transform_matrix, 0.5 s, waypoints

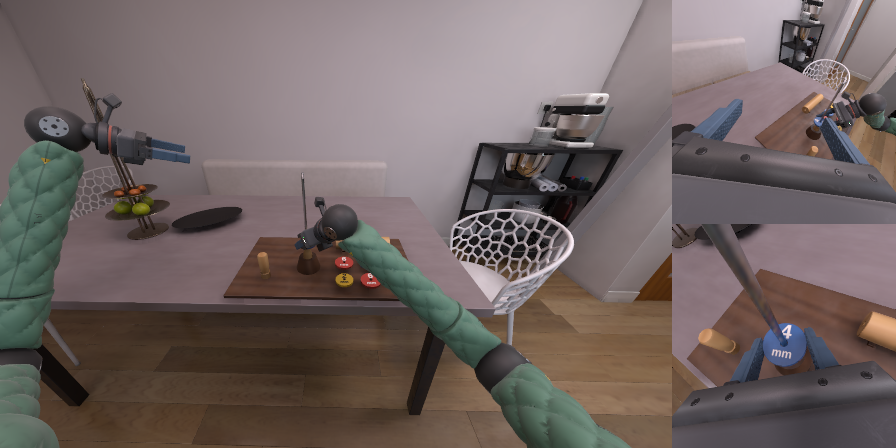R 703 290 112, 44 63 -64, 82 -57 0, 56. L 624 601 383, 76 -57 -31, -62 -78 -7, 110. Camera 147 32 492, 85 25 -46, 28 -96 0
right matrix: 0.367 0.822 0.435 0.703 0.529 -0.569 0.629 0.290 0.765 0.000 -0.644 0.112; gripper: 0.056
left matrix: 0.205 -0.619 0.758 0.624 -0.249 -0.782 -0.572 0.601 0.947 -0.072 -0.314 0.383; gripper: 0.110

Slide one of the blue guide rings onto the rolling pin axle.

right matrix: 0.368 0.822 0.435 0.703 0.529 -0.570 0.629 0.290 0.765 -0.001 -0.644 0.112; gripper: 0.070
left matrix: 0.204 -0.619 0.758 0.625 -0.250 -0.782 -0.571 0.601 0.947 -0.073 -0.314 0.383
